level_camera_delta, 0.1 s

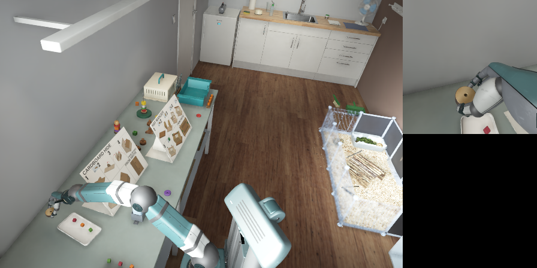R -625 1161 864, -43 86 -29, -56 0 83, 26, tips 15 18 124, 16 74 125, 7 44 63. Base. Camera 2074, 5 60 80, 100 -8 0

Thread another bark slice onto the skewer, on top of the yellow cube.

R517462465499496499485t501513498i501487498m500500500 B500500500
